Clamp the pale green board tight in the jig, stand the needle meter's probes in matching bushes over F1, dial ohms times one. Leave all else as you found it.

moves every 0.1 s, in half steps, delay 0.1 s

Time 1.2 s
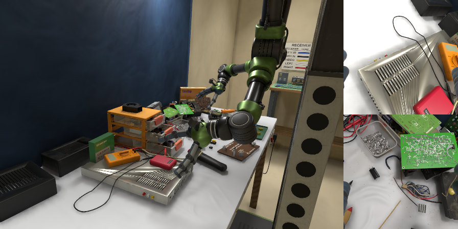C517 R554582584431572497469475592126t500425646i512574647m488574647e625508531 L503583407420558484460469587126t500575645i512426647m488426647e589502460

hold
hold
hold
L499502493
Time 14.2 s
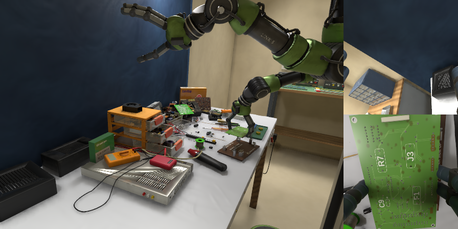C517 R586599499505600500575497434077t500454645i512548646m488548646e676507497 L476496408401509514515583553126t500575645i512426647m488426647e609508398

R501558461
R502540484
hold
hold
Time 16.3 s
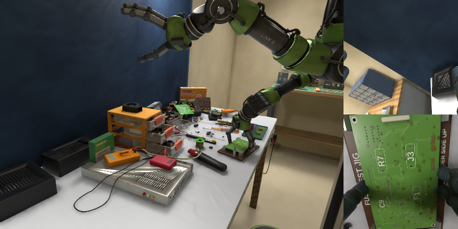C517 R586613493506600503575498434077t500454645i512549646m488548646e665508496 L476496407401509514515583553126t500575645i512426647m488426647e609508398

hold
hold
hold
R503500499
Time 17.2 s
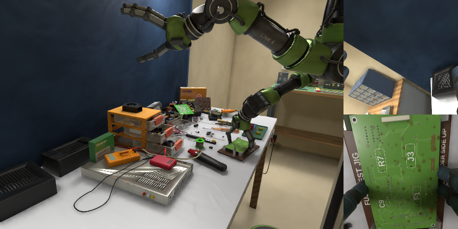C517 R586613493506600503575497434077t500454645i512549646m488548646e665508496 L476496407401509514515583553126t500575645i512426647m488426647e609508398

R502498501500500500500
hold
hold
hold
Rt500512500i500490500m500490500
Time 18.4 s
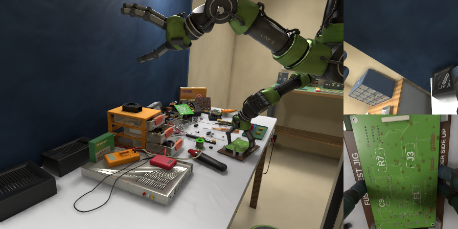C517 R586613493506600503575498434087t500449645i512553646m488553646e665508496 L476496407401509514515583553126t500575645i512426647m488426647e609508398

Rt500493500
Rt500499501
R502494501t500502501
R503474499498500499500
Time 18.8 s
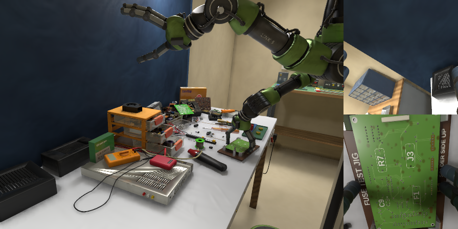C517 R586613493506600503575497434099t500440645i512557647m488556646e665508496 L476496407401509514515583553126t500575645i512426647m488426647e609508398

R504450502497502501500t500506500i500495500m500494500
R509424510498514504500t500512500i500488500m500488500
R518412525500532511500i500488500m500487500
R533420546501564520500t500512500i500488500m500488500
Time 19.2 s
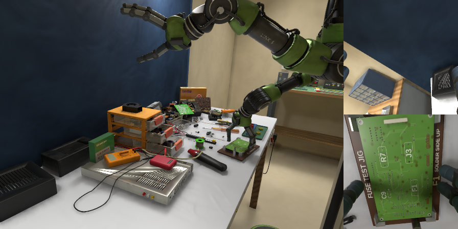C517 R587605493505600502573498431084t500449646i512550647m488549646e672507497 L476496407401509514515583553126t500575645i512426647m488426647e609508398

R546440566499592530500t500512500i500488500m500488500
R554458580497612533500t500512500i500488500m500488500
R557472588496620535500t500512500i500488500m500488500
R556482590494624532500t500512500i500488500m500488500
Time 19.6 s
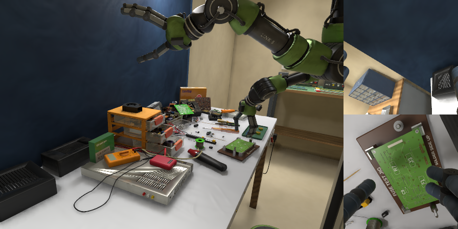C517 R593596503491600501533504406056t500462646i512536647m488535646e682505498 L476496408401509514515583553126t500575645i512426647m488426647e609508398

R558490591493626527500t500503500i500498500m500498500
R558496591491626522500t500508498i500494499m500494499
R558498591489628517500t500502500i500499500m500499500
R556500592485628511500t500508498i500494499m500494499
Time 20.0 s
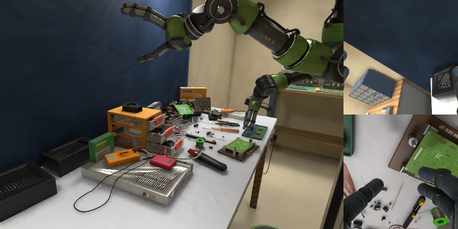C517 R600594516479598506474500403042t500470645i512530646m488529646e686504495 L476496408401509514515583553126t500575645i512426647m488426647e609508398

R556500592483628506500t500501501i500497501m500498501
R556502592480626501500t500504500i500497500m500497500
R556504592478626495500t500509498i500493499m500493499
R553508593475626492500t500499500i500499500m500501500
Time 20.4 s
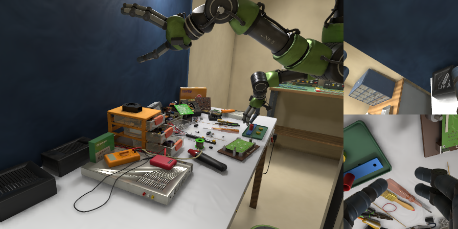C517 R610594532481597512414489450032t500475645i512525647m488524646e679506488 L476496407401509514515583553126t500575645i512426647m488426647e609508398

R551514592474624489500i500501500m500502500
R548520589473620487500
R545522581474610485500
R538520567478590485500
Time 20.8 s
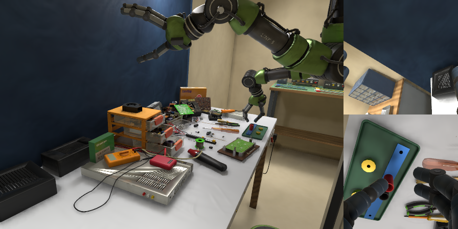C517 R618597546492599507402491515033t500474645i512525646m488525646e663508494 L476496407401509514515583553126t500575645i512426647m488426647e609508398

R530514549484566487500
R518508529490540492500
hold
hold
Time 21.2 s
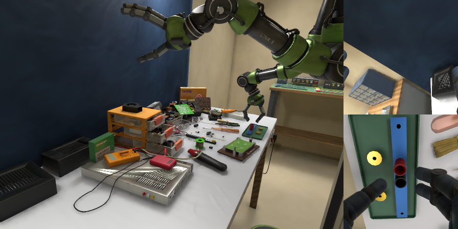C517 R622599554500600499413500549034t500474645i512525646m488525646e656507502 L476496408401509514515583553126t500575645i512426647m488426647e609508398

R503498499
hold
hold
R500510500502500501500
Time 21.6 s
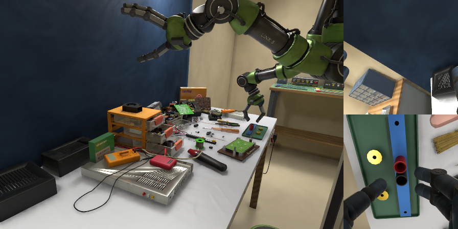C517 R622599554500600499414501551034t500474645i512525646m488525646e656507502 L476496408401509514515583553126t500575645i512426647m488426647e609508398

R498524499
R498536499504500502500
R498542499
R501542498
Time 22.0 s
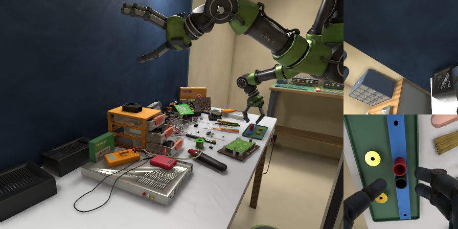C517 R622602554500600500414500551034t500474645i512525646m488525646e655507503 L476496408401509514515583553126t500575645i512426647m488426647e609508398

R501538498
R501528498500500500500
R501516498
hold
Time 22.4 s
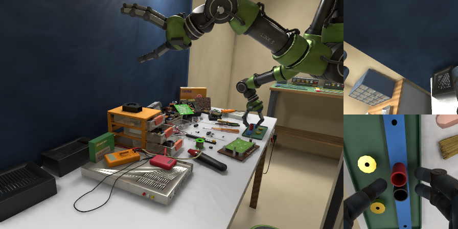C517 R622609554500600500414500551034t500474645i512525646m488525646e653506506 L476496408401509514515583553126t500575645i512426647m488426647e609508398

R503502499
Rt500504500i500496500m500496500
hold
Rt500504500i500496500
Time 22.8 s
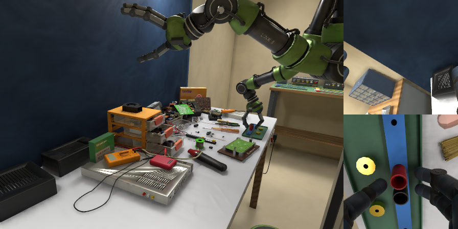C517 R622609554500600500414500551031t500475645i512524646m488524646e653506506 L476496408401509514515583553126t500575645i512426647m488426647e609508398

Rt500504500i500496500m500496500
Rt500504500i500496500m500496500
Rt500504500i500496500m500496500
Rt500504500i500496500m500496500
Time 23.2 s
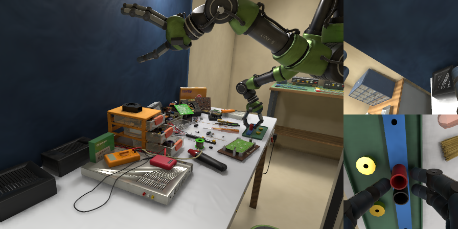C517 R622609554500600500414500551022t500480645i512519646m488519646e653506506 L476496408401509514515583553126t500575645i512426647m488426647e609508398

Rt500504500i500496500m500496500
Rt500504500i500496500m500496500
Rt500504500i500496500m500496500
Rt500504500i500499500m500496500
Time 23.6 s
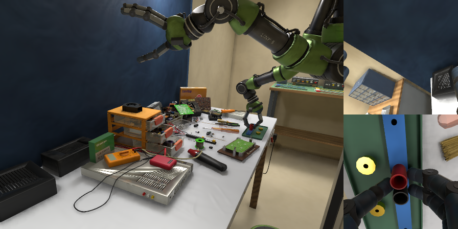C517 R622609554500600500414500551014t500485645i512515646m488515646e653506506 L476496408401509514515583553126t500575645i512426647m488426647e609508398

Rt500505498i500496499m500496499
Rt500514493i500488495m500489495
Rt500522487i500481491m500482491
Rt500522488i500480491m500481491
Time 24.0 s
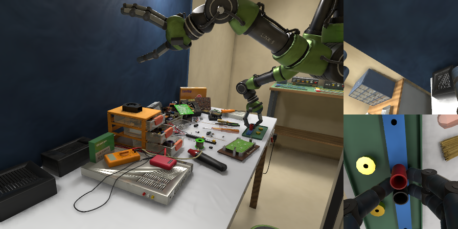C517 R622609554500600500414500551010t500487644i512514646m488514646e653506506 L476496408401509514515583553126t500575645i512426647m488426647e609508398

Ri500480491m500480491
hold
hold
R500476500
R498452499502500501500
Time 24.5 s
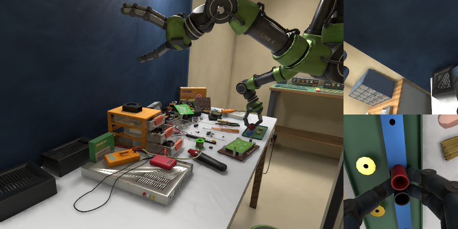C517 R622609554500600500414500551008t500488643i512514646m488514646e653506506 L476496408401509514515583553126t500575645i512426647m488426647e609508398

R486432498505500504500
R470424494511502509500
R445428486518504518500
R424436476525506528500
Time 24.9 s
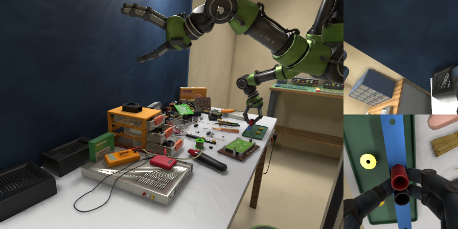C517 R619600554497600504414496551008t500488643i512514646m488514646e657507500 L476496408401509514515583553126t500575645i512426647m488426647e609508398

R408448456527506535500
R403458437523506539500
R404470418516506541500
R408482402508506540500
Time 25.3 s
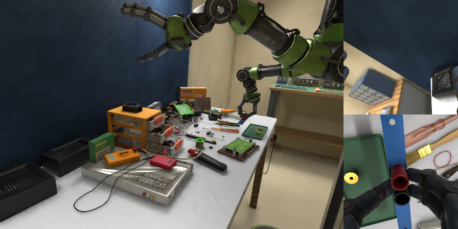C517 R606592549483597516418477552008t500488643i512514646m488514646e663508494 L476496408401509514515583553126t500575645i512426647m488426647e609508398

R415492390499506534500
R423498382489504528500
R432500375482504517500
R440500370476504505500
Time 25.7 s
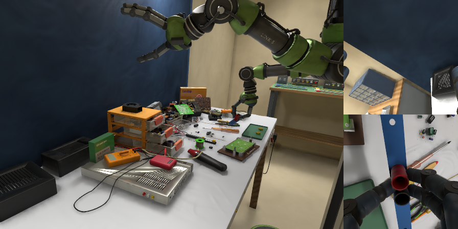C517 R591590530465592519426461554008t500488643i512514646m488514646e670507491 L476496407401509514515583553126t500575645i512426647m488426647e609508398

R451500366474504494500
R460502365473504482500
R476506367475506471500
R488508376479506461500
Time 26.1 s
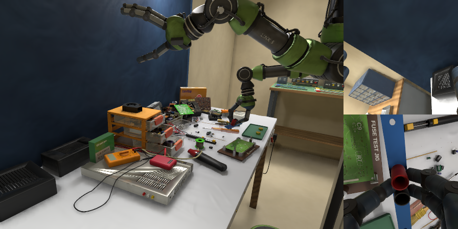C517 R583590510468595508426470561008t500488643i512514646m488514646e666507494 L476496408401509514515583553126t500575645i512426647m488426647e609508398

R508510391485506457500
R520510407489506457500t500520491i500480491
R529508428493506463500
R525504448496504472500
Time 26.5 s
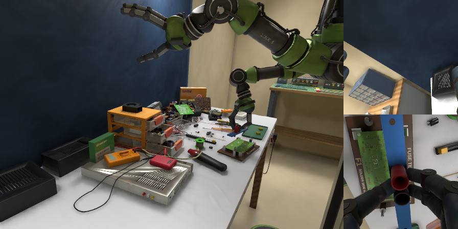C517 R584592492490599501424491565008t500488644i512514646m488514646e657507496 L476496408401509514515583553126t500575645i512426647m488426647e609508398

R518502471499502482500
hold
R506500496
hold
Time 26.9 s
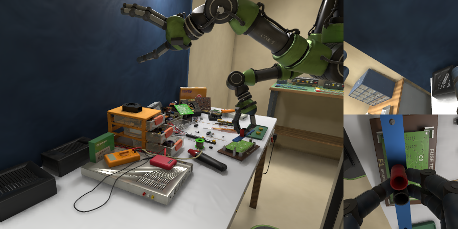C517 R587593487500600501425499566008t500488644i512513646m488513646e654507495 L476496407401509514515583553126t500575645i512426647m488426647e609508398

hold
hold
R503504499
R503508499501502503500
R503512499
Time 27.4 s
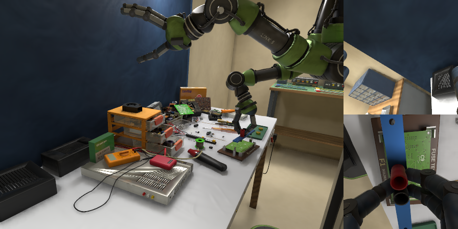C517 R587593487500600501425500566008t500488644i512513646m488513646e654507495 L476496407401509514515583553126t500575645i512426647m488426647e609508398

R503514499503502503500
R503516499
R503516499
R504514502504502502500
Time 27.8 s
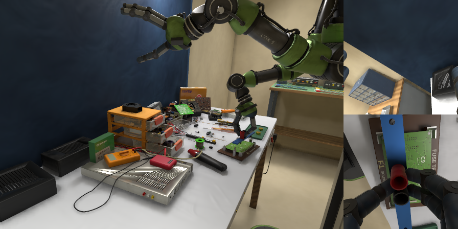C517 R587595487499600502426498567008t500488644i512513646m488513646e654507495 L476496407401509514515583553126t500575645i512426647m488426647e609508398

R502514501
R504514502503502503500
R503514499
R503514499
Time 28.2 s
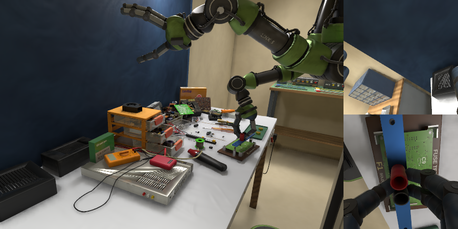C517 R587598487498600503426496567008t500488644i512513646m488513646e654507495 L476496407401509514515583553126t500575645i512426647m488426647e609508398

R503514499502500501500
R502514501m500480490
R502514501
R502514501
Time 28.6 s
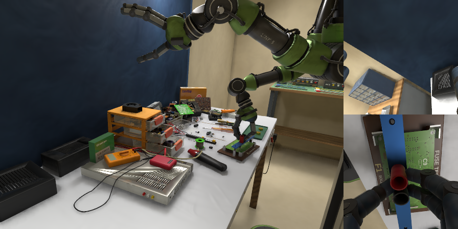C517 R587601487498600504426495567008t500488644i512513646m488513646e653507495 L476496407401509514515583553126t500575645i512426647m488426647e609508398

R503514499
R503514499
R503514499
R503514499
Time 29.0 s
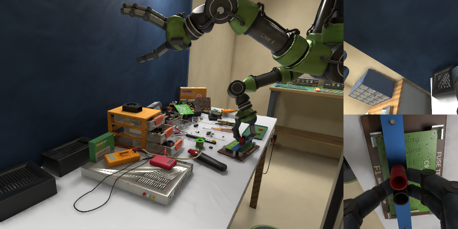C517 R587603487498600504426495567008t500488644i512513646m488513646e652507495 L476496407401509514515583553126t500575645i512426647m488426647e609508398

R502512501
hold
R502498501
hold
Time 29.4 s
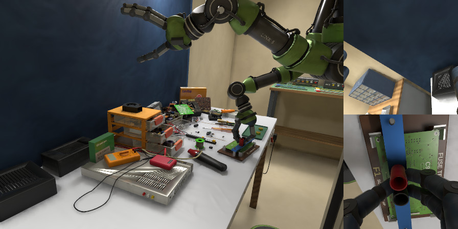C517 R587604487498600504426495567008t500488644i512513646m488513645e651507495 L476496407401509514515583553126t500575645i512426647m488426647e609508398

hold
hold
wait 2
Rt500515493i500486494m500486494
Rt500504499i500496499m500496499
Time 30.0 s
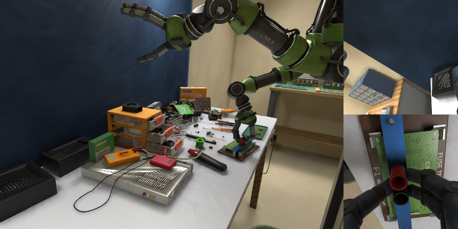C517 R587604487498600504426495567008t500487644i512513646m488513646e652507495 L476496407401509514515583553126t500575645i512426647m488426647e609508398

Rt500499500i500501500m500501500
Rt500498500i500502500m500502500
Rt500497500i500503500m500503500
Rt500496500i500504500m500504500
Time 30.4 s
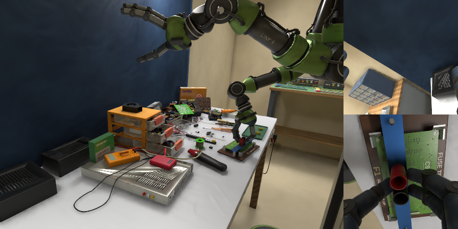C517 R587604487498600504426495567014t500485645i512515646m488516646e652507495 L476496407401509514515583553126t500575645i512426647m488426647e609508398

Rt500490500i500508500m500508500
hold
hold
Rt500498501
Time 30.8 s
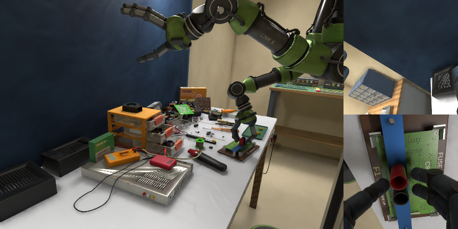C517 R587604487498600504426495567030t500475645i512522646m488523646e652507495 L476496407401509514515583553126t500575645i512426647m488426647e609508398

R503494499500500504500
R504474500498500514500
R510452506498500527500t500499500i500502500m500502500
R530446534498494532500
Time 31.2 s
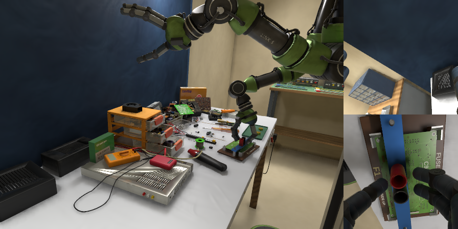C517 R587601487492600504427492567031t500475646i512523646m488524646e657507495 L476496407401509514515583553126t500575645i512426647m488426647e609508398

R552452564499488530500
R571466591503480520500
R582476607506478511500
R586486613512476503500
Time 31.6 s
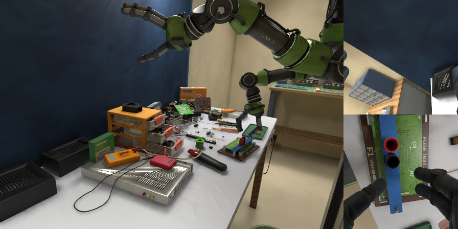C517 R595594499478598502423482561034t500474645i512525646m488525646e673507493 L477496407401509514515583553126t500575645i512426647m488426647e609508398

R589492616516476498500
R589496616518476492500
R588498618520476489500
R588500618519476484500
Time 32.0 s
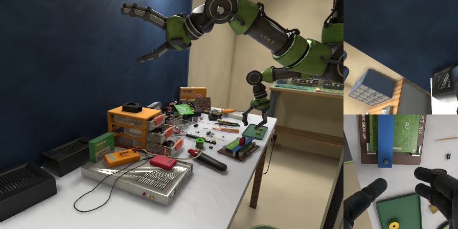C517 R608593517479598507416479549034t500474645i512525646m488525646e679506487 L476496408401509514515583553126t500575645i512426647m488426647e609508398

R588500618516476481500
R587502620512476477500
R587506620505476476500
R586518619499476476500
